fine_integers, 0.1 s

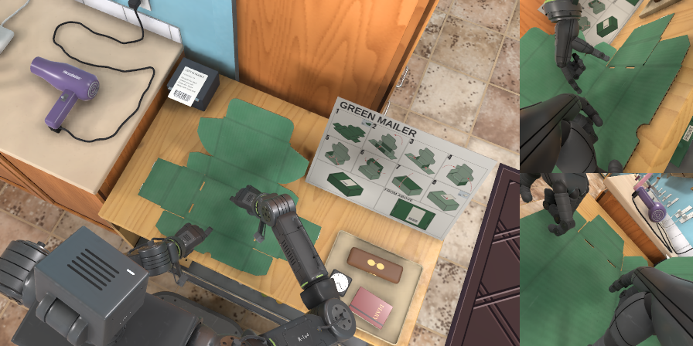R 470 -65 823, 10 -2 -99, 16 99 0, 60, tips 13 -10 103, 13 89 104, 5 36 62, -8 34 55, -18 33 50. L 328 16 804, 11 0 -99, -93 36 -10, 30, tips 13 -10 91, 13 -69 91, 5 -37 62, -8 -34 55, -18 -33 50. Base. Camera 86 -252 2230, 33 13 -94, 41 -91 2
46976,-6450,82341,2467,30281,-105,6017,1266,-1017,10336,1294,8874,10357,503,3646,6236,-847,3354,5528,-1789,3260,5046,32799,1591,80434,-17310,25130,-919,3027,1280,-987,9070,1290,-6874,9134,528,-3673,6210,-836,-3364,5529,-1823,-3273,5032,0,0,0

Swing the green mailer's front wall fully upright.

46947,-6279,81522,2315,30258,-96,6046,1300,-936,10374,1290,8878,10354,485,3691,6232,-856,3362,5524,-1714,3245,5007,32801,1619,80408,-17291,25134,-912,3028,1228,-973,9022,1259,-6864,9093,505,-3673,6136,-788,-3368,5530,-1754,-3295,4956,6,3,1
